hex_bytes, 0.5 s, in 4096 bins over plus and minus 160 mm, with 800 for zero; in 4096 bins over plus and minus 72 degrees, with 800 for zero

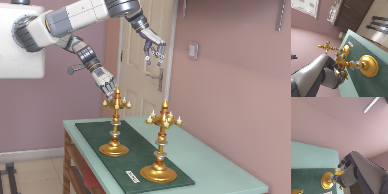R 52 205 1416, 0 100 0, 99 0 -11, 14, tips 15 26 125, 15 67 126, 6 43 74, -10 40 66, -22 39 59. L -127 396 1530, 46 86 19, -41 2 91, 5, tips 15 -33 124, 15 -61 126, 7 -45 65, -10 -42 58, -21 -41 53. Base. Camera 1440, 2 24 97, 100 -8 0

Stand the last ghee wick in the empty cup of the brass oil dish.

800800800800800800DBD80080080080080080080080080080080080080080080080880480E800800800E9A7FD88E81C7F477A81D800800800800800800800800800800800800
